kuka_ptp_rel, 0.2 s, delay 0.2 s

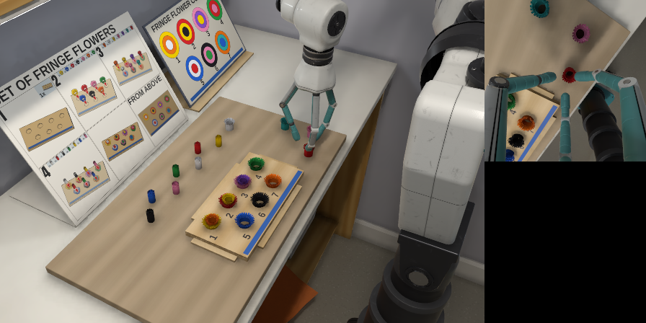R joints 105 64 -106 136 -91 82 69, 320 -193 70, 1 1 -100, -100 -4 -1, 34, tips 0 -23 200, 21 12 199, -20 12 200. Torso joints 312. Base. Camera 10 626 756, 38 -65 -66, -86 -51 0

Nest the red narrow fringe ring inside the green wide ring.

; hold
